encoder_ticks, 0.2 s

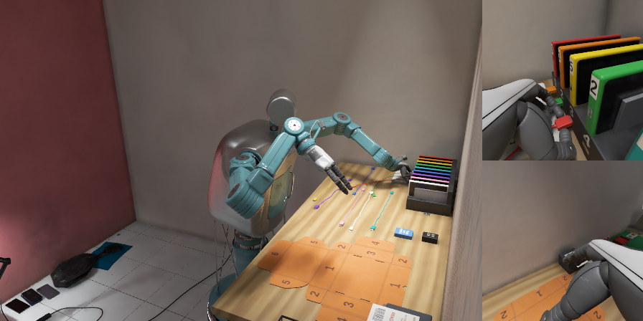R joints 106 64 -43 132 -112 114 -62, 505 -298 313, 51 35 -79, 57 -82 0, 96, tips 15 -12 123, 21 106 124, 4 106 125. L joints 115 64 -123 94 -145 66 -24, 639 516 15, 61 1 -79, 0 -100 -1, 10, tips 14 -29 107, 18 -63 108, 7 -45 63. Torso joints 156. Base. Camera 807 -1431 804, -47 81 -34, 87 49 -5
3254,2772,1554,3548,769,3340,1347,96,15,-12,123,21,106,124,4,106,125,3352,2780,643,3113,399,2796,1780,10,14,-29,107,18,-63,108,7,-45,63,156,0,0,2048

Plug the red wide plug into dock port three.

3255,2771,1554,3548,769,3341,1348,96,15,-12,123,21,106,124,4,106,125,3356,2814,643,3153,388,2803,1785,12,14,-29,107,17,-67,109,7,-45,63,156,0,0,2048
